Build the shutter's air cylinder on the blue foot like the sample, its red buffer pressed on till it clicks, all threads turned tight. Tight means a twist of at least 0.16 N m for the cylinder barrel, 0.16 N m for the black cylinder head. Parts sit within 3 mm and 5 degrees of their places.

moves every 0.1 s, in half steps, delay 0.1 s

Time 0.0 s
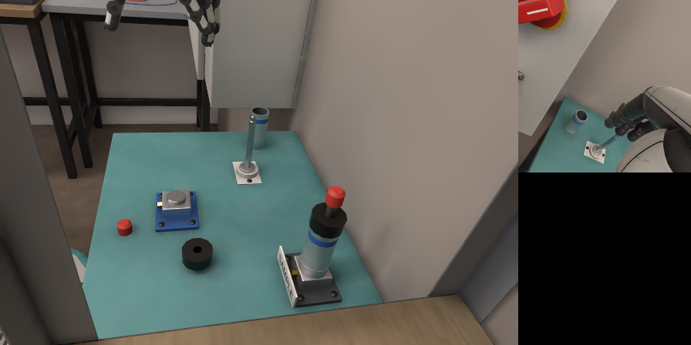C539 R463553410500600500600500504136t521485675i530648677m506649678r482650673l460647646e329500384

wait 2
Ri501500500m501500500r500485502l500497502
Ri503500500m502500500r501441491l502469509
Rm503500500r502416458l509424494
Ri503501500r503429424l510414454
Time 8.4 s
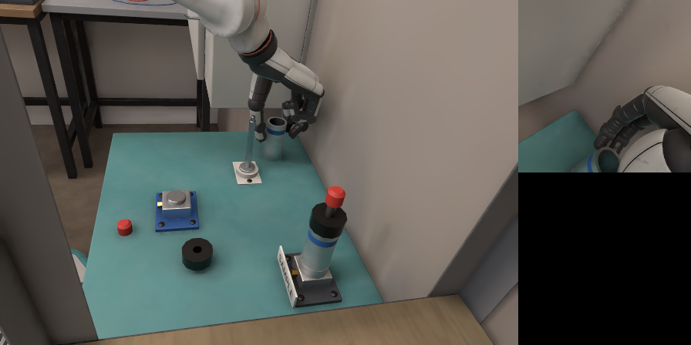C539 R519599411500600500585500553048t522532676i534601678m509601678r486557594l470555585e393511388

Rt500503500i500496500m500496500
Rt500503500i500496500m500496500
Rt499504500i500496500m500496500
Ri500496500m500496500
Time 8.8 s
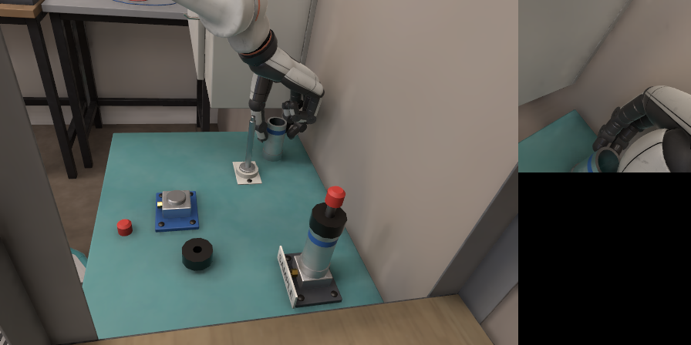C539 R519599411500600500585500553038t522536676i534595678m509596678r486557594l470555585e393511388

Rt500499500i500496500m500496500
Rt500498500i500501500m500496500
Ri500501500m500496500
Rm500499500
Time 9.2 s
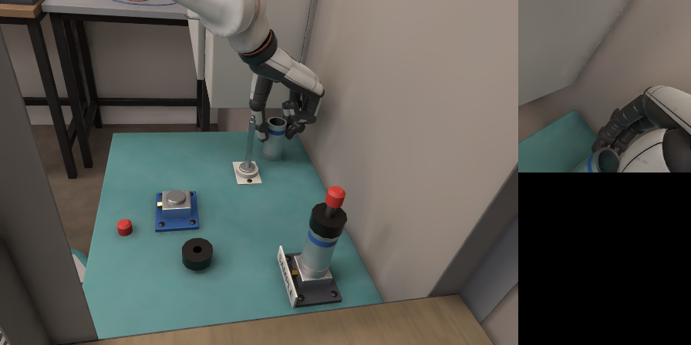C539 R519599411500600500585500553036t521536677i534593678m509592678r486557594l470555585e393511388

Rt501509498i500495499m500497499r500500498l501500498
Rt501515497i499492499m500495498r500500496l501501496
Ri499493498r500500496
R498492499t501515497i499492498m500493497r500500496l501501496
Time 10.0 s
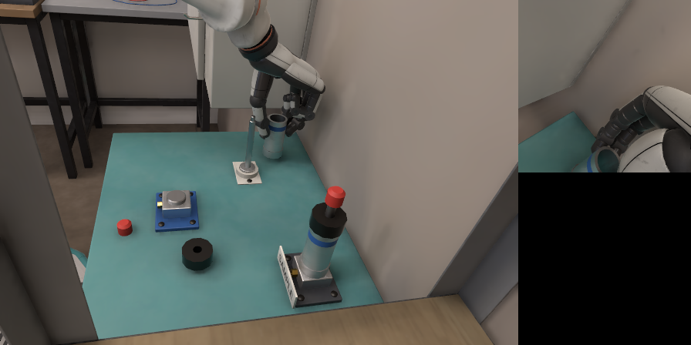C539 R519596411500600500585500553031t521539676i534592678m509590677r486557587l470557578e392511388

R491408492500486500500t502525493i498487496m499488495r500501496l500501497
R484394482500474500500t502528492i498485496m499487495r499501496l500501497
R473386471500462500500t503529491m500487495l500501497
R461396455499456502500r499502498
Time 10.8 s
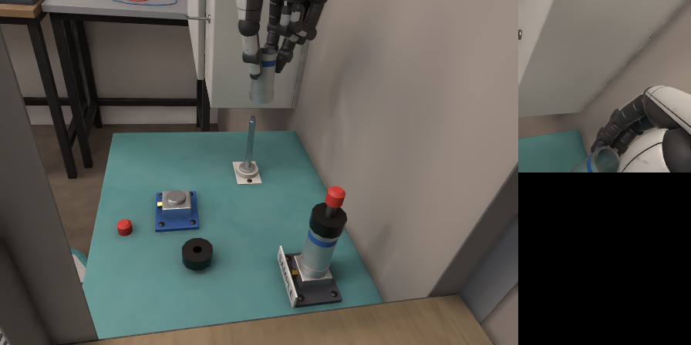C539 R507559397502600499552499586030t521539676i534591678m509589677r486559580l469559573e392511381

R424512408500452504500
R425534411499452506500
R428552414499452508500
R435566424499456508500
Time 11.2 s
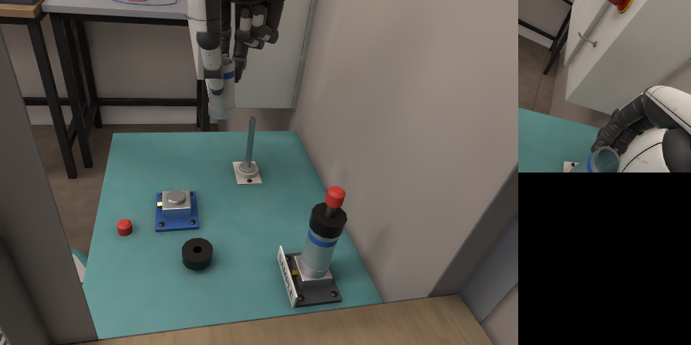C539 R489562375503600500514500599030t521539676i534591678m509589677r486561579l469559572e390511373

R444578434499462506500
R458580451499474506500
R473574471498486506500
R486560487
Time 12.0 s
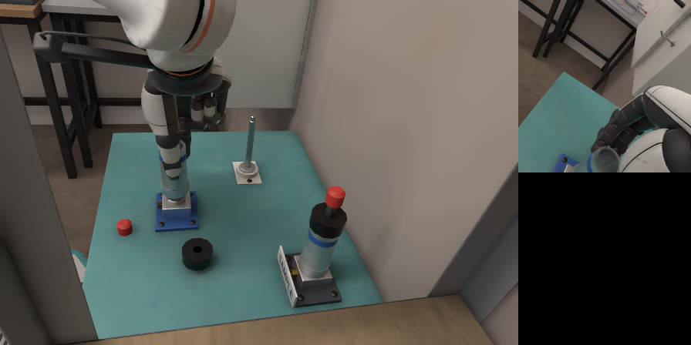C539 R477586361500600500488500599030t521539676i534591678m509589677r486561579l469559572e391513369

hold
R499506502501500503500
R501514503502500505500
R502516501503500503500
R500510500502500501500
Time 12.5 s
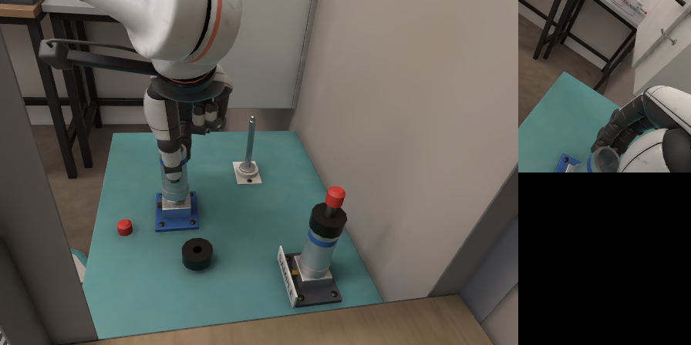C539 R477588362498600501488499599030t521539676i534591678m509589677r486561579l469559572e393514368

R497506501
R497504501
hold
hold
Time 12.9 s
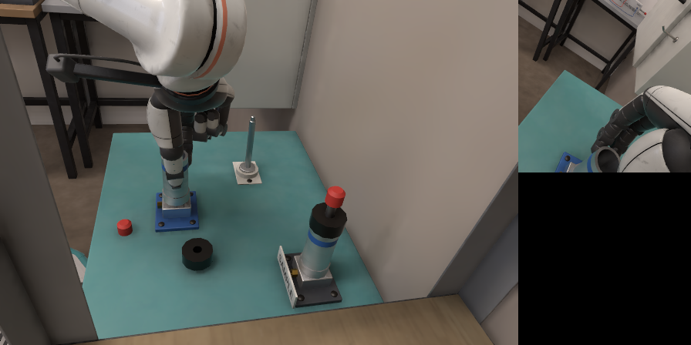C539 R478591362497600501488498599030t521539676i534591678m508589677r486561579l469559572e394515368

R498498499500514500500
R498498499500532500500
R496498498500558500500
R496498498501580498500
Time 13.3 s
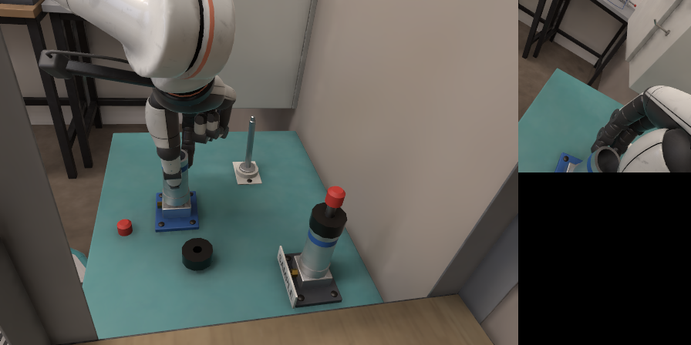C539 R478591362497600502505499600030t521539676i534591678m509589677r486561579l469559572e388511369

R494498498502590496500
R494498498500596496500
R496498498499590497500
R496498500499582497500
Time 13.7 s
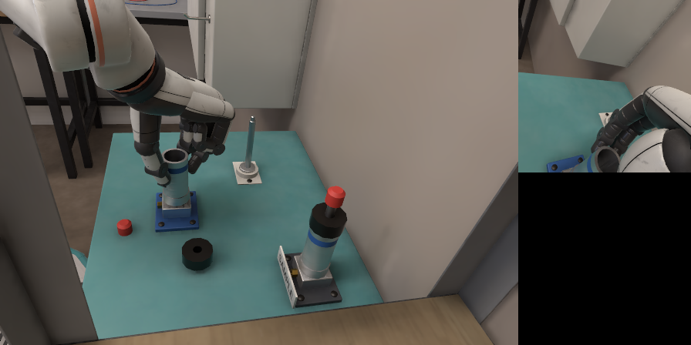C539 R478591362498600503560499580030t521539676i534591678m509589677r486561579l469559572e373504374

R496498500497572497500
R496498500497568497500
R496498500499556497500
R496500500499548497500
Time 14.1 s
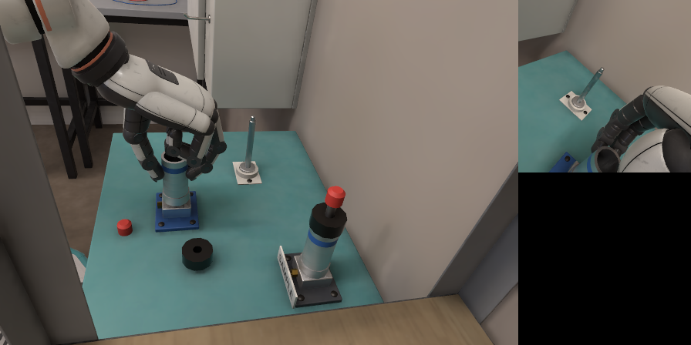C539 R478591361499600504594499534030t521539676i534591678m509589677r486561579l469559572e357499383

R496500500498546499500
R496500500498546499500
R497500501498544499500
R497500501498540499500
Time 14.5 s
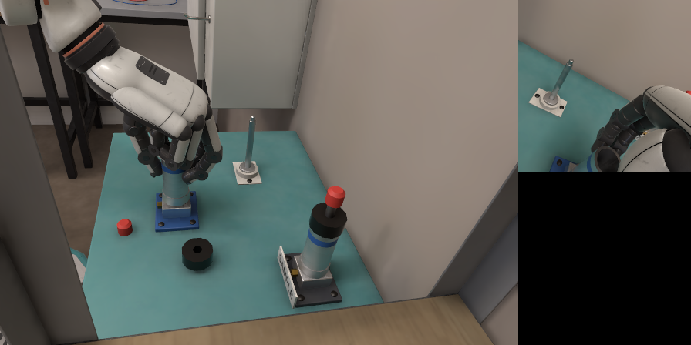C539 R477591361502600503600499495030t521540676i534592678m509589677r486561579l469559572e348498387

R497500501498540499500
R497500501497540501500
R497500501497540501500
R497500501499542502500
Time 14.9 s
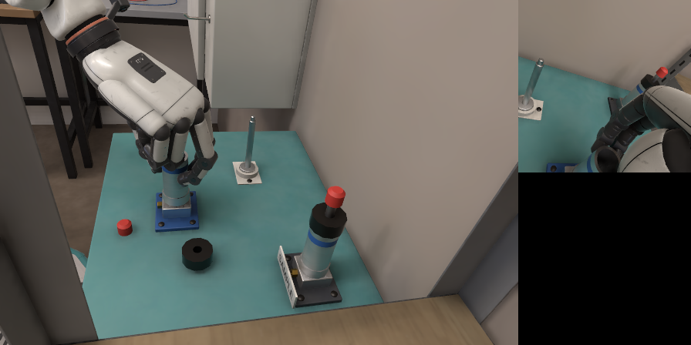C539 R477591361503600503595498469030t521539676i534592678m509589677r486561579l469559572e345498388

R497500501499544502500
R497500501499548502500
R497500501497550501500i497483495m500488496
R497500501497552501500
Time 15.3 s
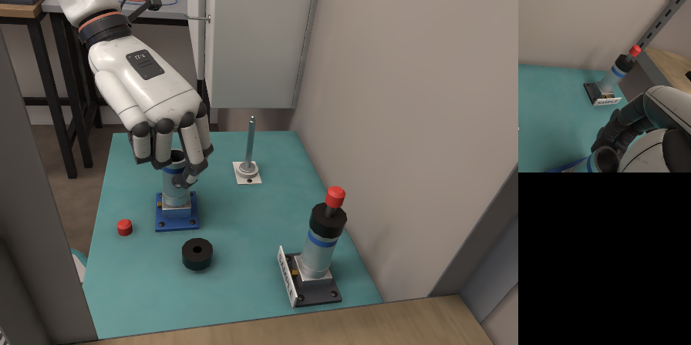C539 R477591361503600502579499438030t521539676i534592678m509589677r486561579l469559572e347498388

R499500502499568502500
R499500502501584503500
R499500502501590503500
R499500502501594503500
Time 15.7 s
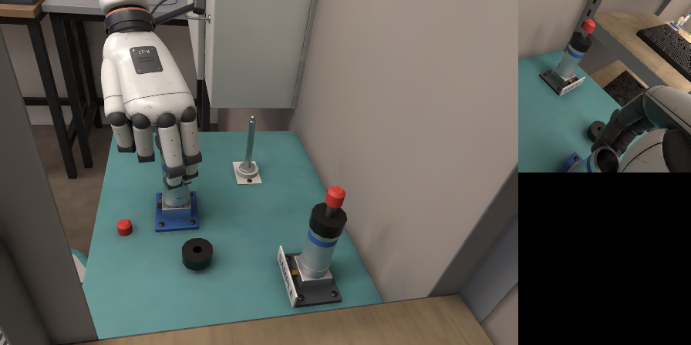C539 R477590361504600500538498408030t521539676i534591678m509589678r486561579l469559572e357499388

R499500502500592504500
R502500501500596504500
R502500501503596503500
R500500500504594502500
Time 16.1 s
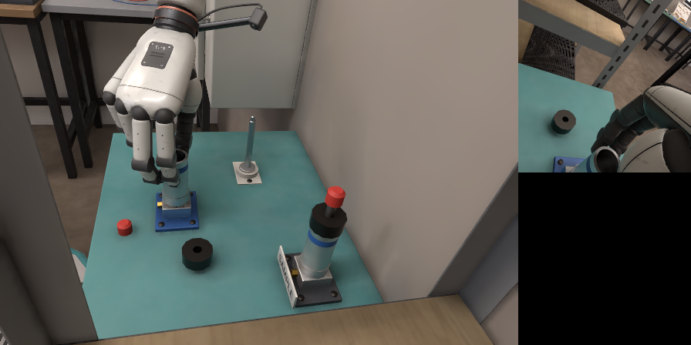C539 R477590362503600497467498406030t521539676i534591678m509589678r486561579l469559572e380505390

R500500500503592503500
R500500500503586503500
R501500498504578502500
R501500498503570499500
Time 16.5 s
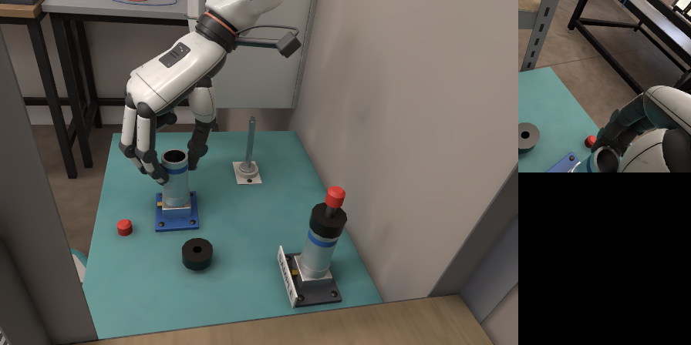C539 R477590362500600496415498448030t521539676i534591678m509589678r486561579l469559572e399516387

R501500498503542499500
hold
hold
Rt504527492
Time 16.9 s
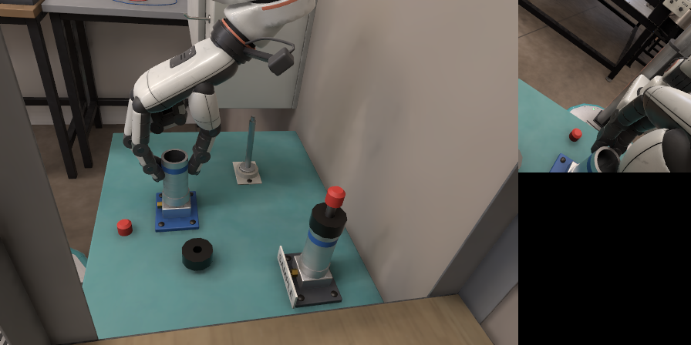C539 R477590362499600497402498479030t521539676i534591678m509589678r486561579l469559572e406521383

Rt502513497i499492498m500495498
Rt500499500i500501500m500500501
Rm500501500
Rt500499500i500502500m500502500
R498500499500500500500t500499500i500502500m500502500
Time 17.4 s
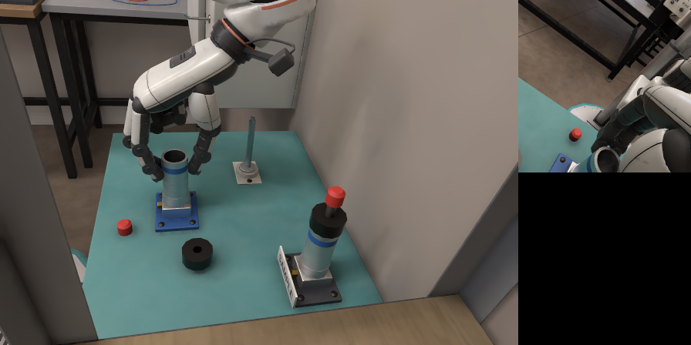C539 R477591362499600497402498479034t520537676i534593678m509591678r486561579l469559572e406521383

Rt500497500i500503500m500503500
Rt500493500i500507500m500510500r500499502l500499502
R498498499500498500500t501494500r500497509l501497508
R498498499500486500500t501498500m500506500r500498506l500498505
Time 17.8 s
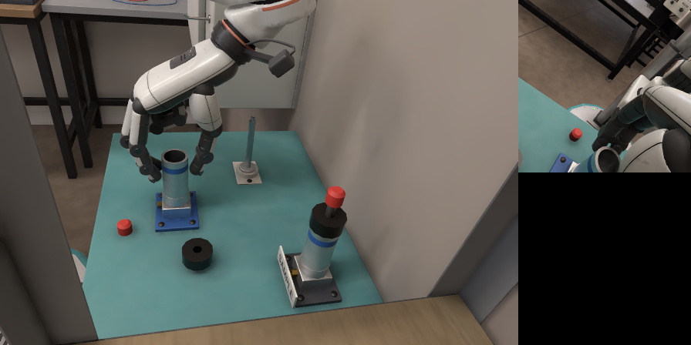C539 R477591362499600497402498479047t521531676i534600678m509600678r486559583l469558575e406522383

R498498499501470498500t501501500r500499504l502497505
R497496501501444498500r500498505l501498504
R497496501500424500500r500497505
R496496500500412500500r500498504
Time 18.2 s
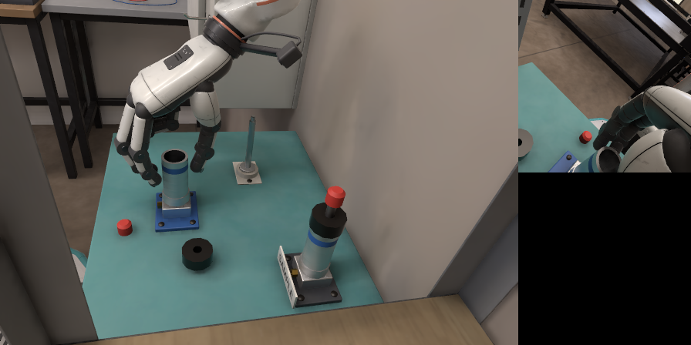C539 R477591362500600498418499443048t521532676i534601678m509601678r486556590l470555582e399515387

R496496498501406498500r500500503l500500502
R498496499501402498500r500501502
R498496499500400500500r500501502l500501502
R496496498498400499500
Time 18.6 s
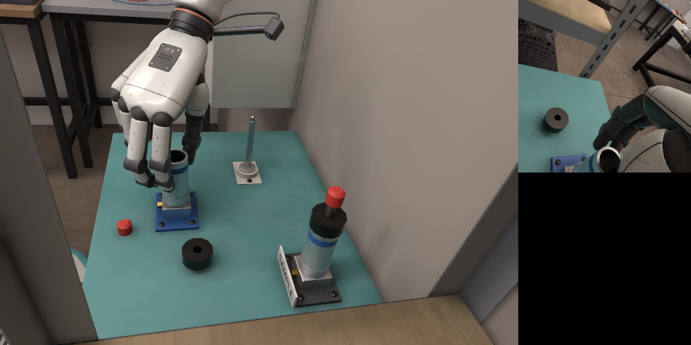C539 R477591362499600500478500402048t521532676i534601678m509601678r486556593l469555584e379504389

R496496498499402497500
R496496500501402498500
R496496498501408498500
R496494498500418496500
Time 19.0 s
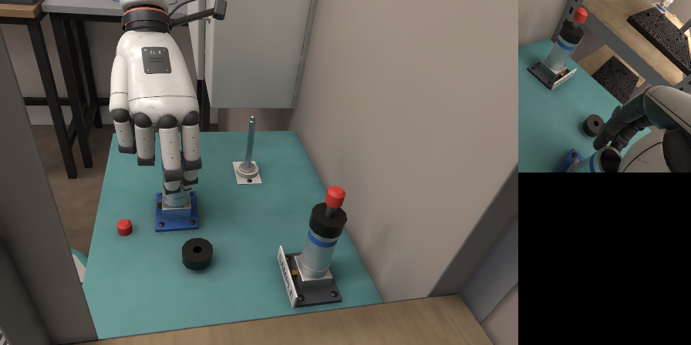C539 R477591362498600500549501413048t521532676i534601678m509601678r486557594l469555585e358499388

R496496498500426496500
R497496497500440496500
R497498497502452496500
R497496497502456496500
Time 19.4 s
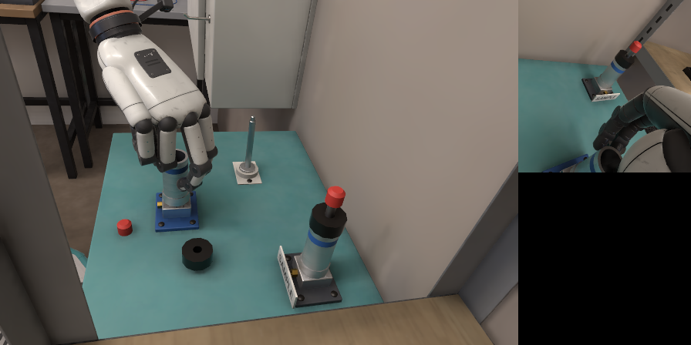C539 R477591362499600500584501446048t521532676i534601678m509601678r486557594l469555585e348498387

R497498497501458498500
R499498497501458498500
R499500497501458498500
R497498497501458498500
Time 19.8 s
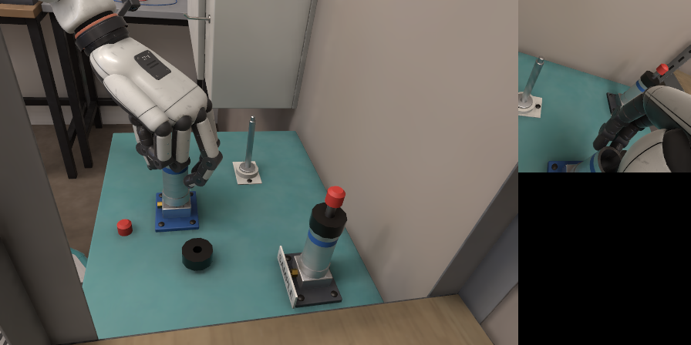C539 R477591362499600500596501472048t521532676i534601678m509601678r486557594l469555585e347498388

R497498497501458498500
R499498497501458498500
R501500498502458501500
R500500500502454501500
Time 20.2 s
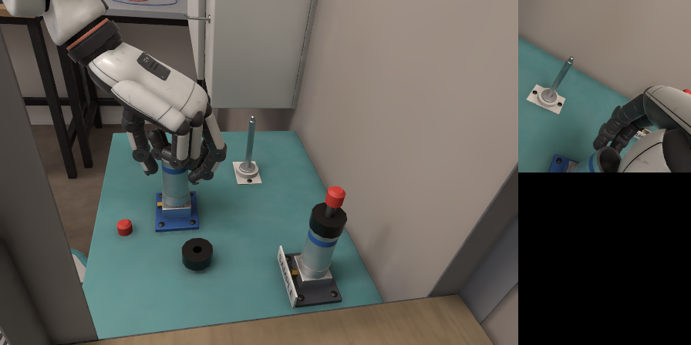C539 R477591362500600499600500508048t521532676i534601678m509601678r486557594l469555585e350498386

R498500499503448499500
R498498499503444499500
R501498498502444501500
R501500498502436501500
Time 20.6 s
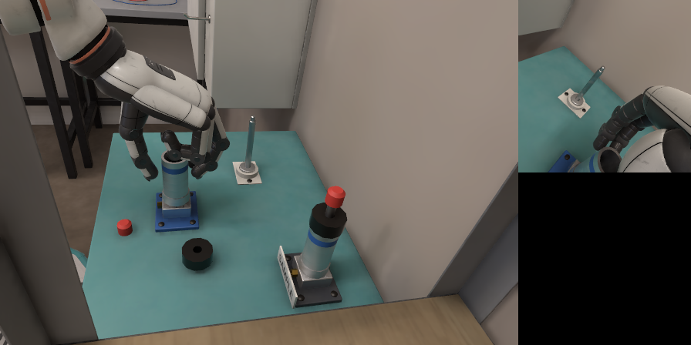C539 R477591362500600499591500542048t521532676i534601678m509601678r486557594l469555585e356499384

R499500497502424501500
R499500497502418501500
R500500500501410503500
R500500500501406503500
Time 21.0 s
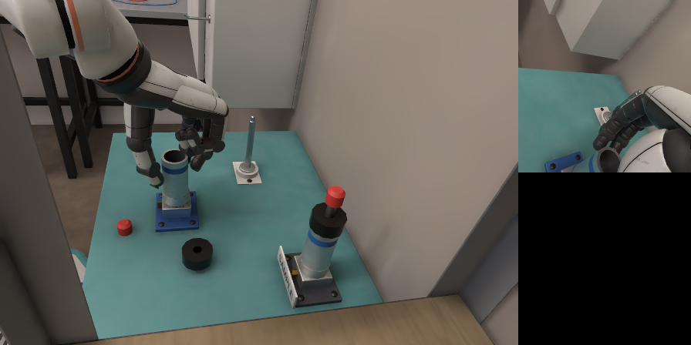C539 R477591362502600499552500585048t521532676i534601678m509601678r486557594l469555585e370502376

R500500500500408504500
R498500499500412504500
R500500500502432505500
R500500500502468505500
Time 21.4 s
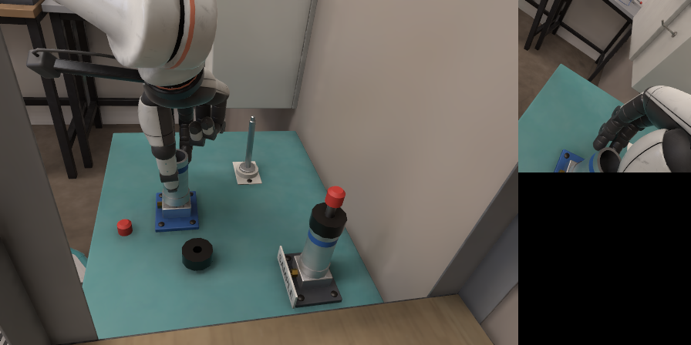C539 R477590361503600500487501599048t521532676i534601678m509601678r486557594l469555585e388511369

hold
R497500501500500504500
hold
hold
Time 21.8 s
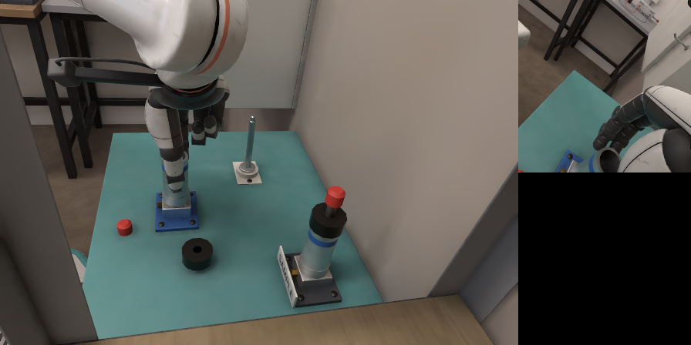C539 R477591362500600500479500598048t521532676i534601678m509601678r486557594l469555585e394514368

Rt500505500i500494500m500495500
hold
Ri500494500m500495500
Rt500503500i500496500m500495500
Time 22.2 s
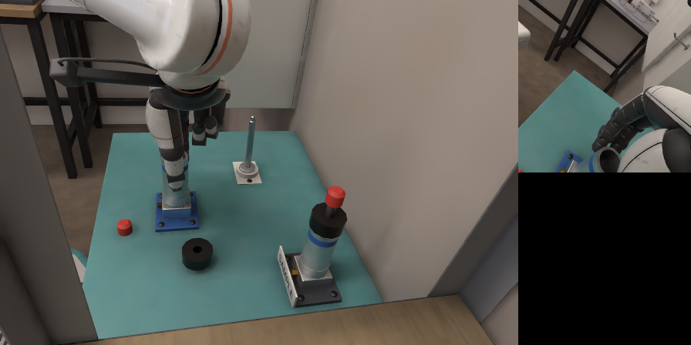C539 R477591362500600500479500598039t522536676i534596678m509597678r486557594l469555585e394515368

Rt500503500
R497498501500502500500t500504500
R497498501500514500500t500503499i499496499m500498499
R498498499500530500500t501509498i499493498m500495498r500501497l501501497
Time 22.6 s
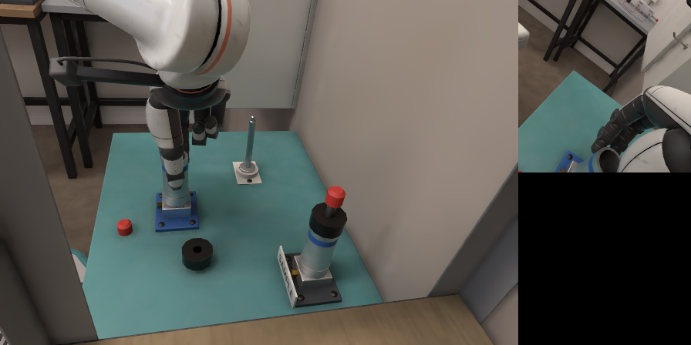C539 R477591362499600500483500599034t521538677i534593678m509593678r486557594l469555585e393514368

R496498498500556500500t501514497i499492498m500493497r500500496l501501496
R496498498499580497500t502512497i499493498m500494498r500500496
R496498500499592497500i499493498m500494498r500500496l501501496
R496498500500596496500t503510498r500500496
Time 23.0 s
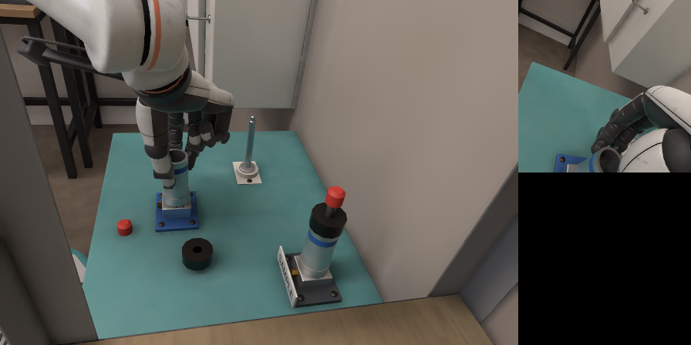C539 R477591362498600500529501596031t520539676i534592678m509592678r486557590l470556581e384509370

R496498498500590496500t503509498r500501496l501501497
R496496500500582496500i499494499m500495499r500501496l500501497
R496498500500576496500r500501496l500501497
R496498500497570497500r499501496l500501497
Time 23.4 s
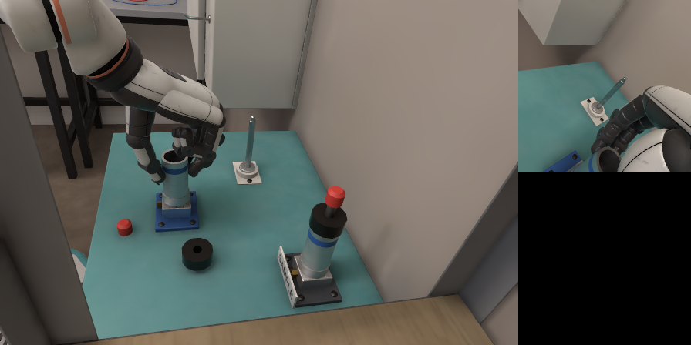C539 R477591362498600501581501558032t521539676i534592678m509592678r486558585l470558576e365501379

R497498501497558497500t503509498m500496498r499501497l500501497
R496498500499550497500t503508499i499495499r499501497
R496498500498548499500t502507499m500496499r500502498l500501498
R497500501498548499500
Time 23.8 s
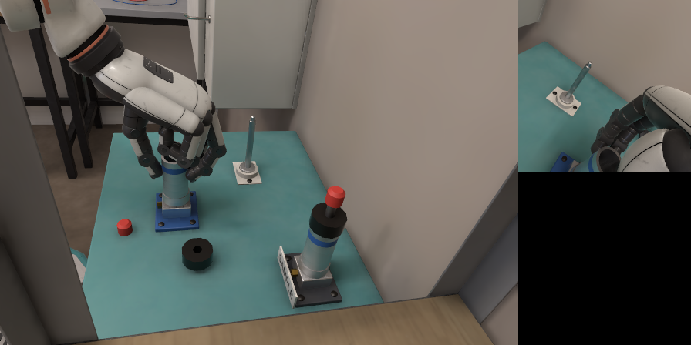C539 R477591362499600501598500518032t521539676i534592679m509593678r486559580l469559573e353499385

R497500501498544499500t502506499r500502499
R497498501498542499500t502505499i499495499m500497499
R497500501497542501500t502504499i499496499r499501500l500499501
R497500501497542501500r500500502l501499502
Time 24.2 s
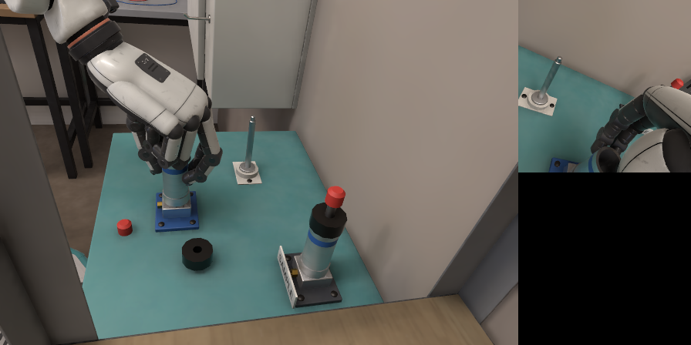C539 R477591362500600501599500484032t522539676i534592679m509593678r486561579l469560572e348498387

R497500501497542501500t502503499r500499503
R497500501497542501500l501499502
R497500501497546501500t501505499
R497500501499550502500t501506499i499495499
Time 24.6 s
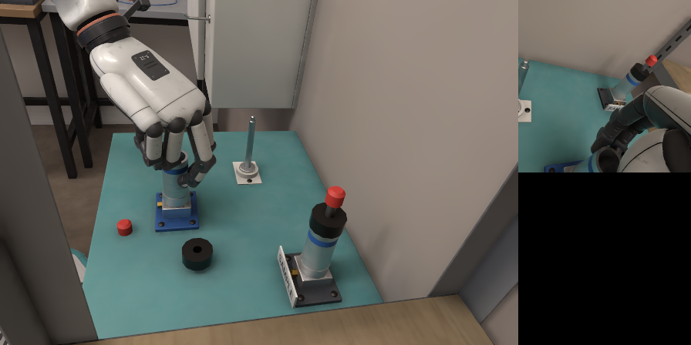C539 R477591362500600501586500449033t522539676i534592679m509593678r486560582l469558575e347498388

R497500501499550502500t501507499m500496499r499501498l500501499
R499500502499556502500l500501498
R499500502499574502500t501506499r500501497
R500500500498588504500t501505499
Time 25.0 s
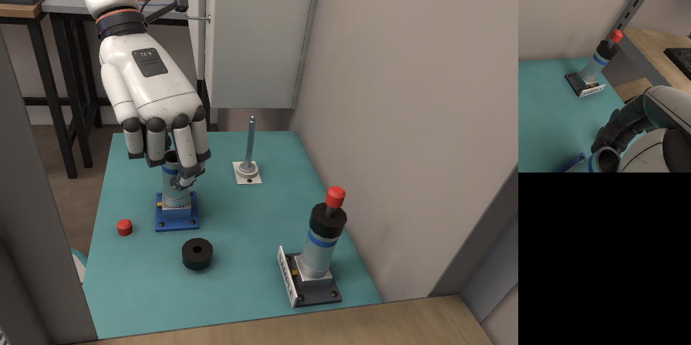C539 R477591362501600501553500415032t522539676i534592679m509593678r485560581l469559573e354499388

R500500500498594504500m499497499r500501500
R500500500498598504500t500504499i499496499r500500501l501500501
R500500500500600504500i499497499m500499499r500499502l501499502
R500500500500600504500t501504499r500499502l501499502
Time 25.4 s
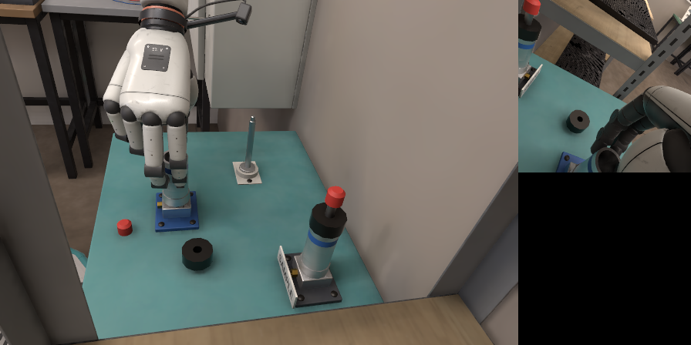C539 R477590362502600500483500401033t522538676i534592679m508592678r486560581l469559574e376503389

R500500500501600503500t501505499r500499502l501499502
R500500500503598503500t501506499m500498499
R498500499503598503500t501507499i499496499m500496499r500501499l500500499
R498500499503596503500t502508499i499495499r499501497l500501498
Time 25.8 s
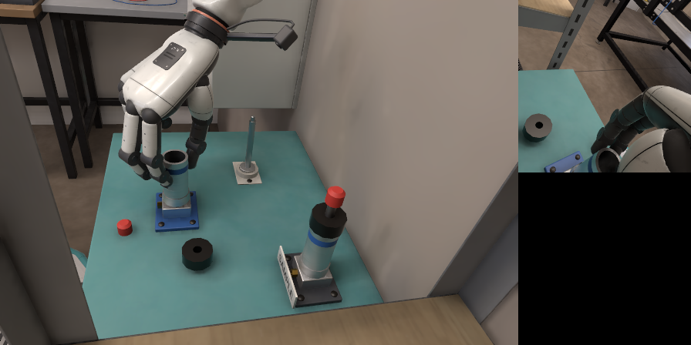C539 R477590362501600499426500433033t522538676i534592678m509592678r486559583l469558575e392511388

R500500500504588502500
R500502500502556501500r500501498l500501498
Rt501505499m500497499l501500499
Rt501504499i500496499m500498499r500500501l501500501
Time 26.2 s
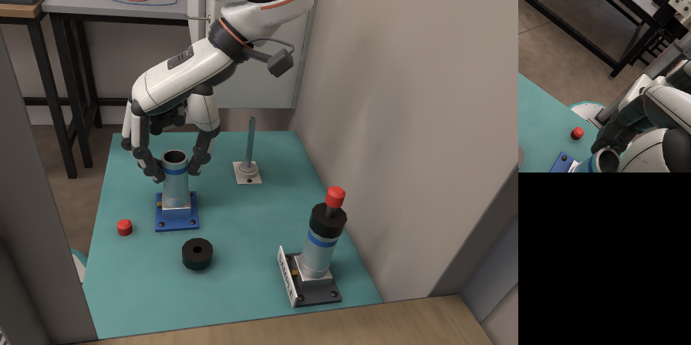C539 R477591362501600499402500479032t522539677i534592679m509592678r486561580l469559573e405521383

R500500500502500501500t501503499i500497499m500498500r500499503l501499503
Rt501503499m500499500r500498504l501499504
Rr500498504l501498504
Rr500499502l501499502
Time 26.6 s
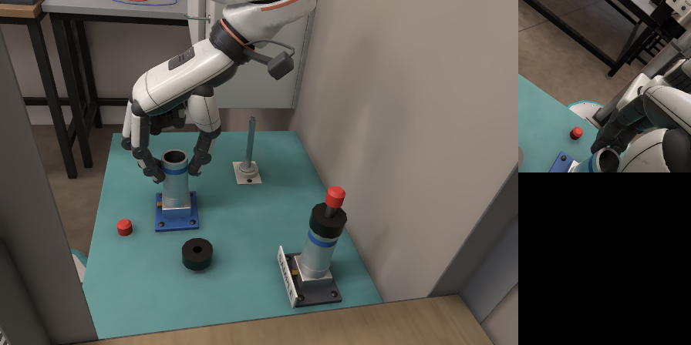C539 R477591362500600500402500479033t522538676i534592678m509593678r486559584l469558576e406521382

R498500499t500501500i500499500m500499500r500501499l500500499
Rt500499500i500501500m500501500r500501498
Rr500501498l500501498
Rt500498500i500502500m500502500
Rt500497500i500503500m500503500
Rt500495500i500506500m500507500r500500501l500500501
